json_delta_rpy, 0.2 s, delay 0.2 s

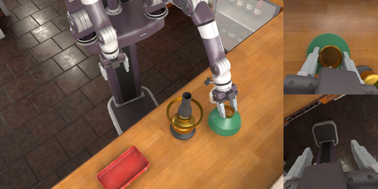R 321 -140 1159, 0 0 -100, 0 -100 0, 94. L 669 242 1045, 50 4 -87, 8 -100 0, 53. Base. Camera 1054 -275 2021, -54 18 -82, 41 91 -7

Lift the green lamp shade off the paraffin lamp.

{"left": {"position": {"x": -0.4, "y": -0.7, "z": -12.3}, "grip": 0.45}}
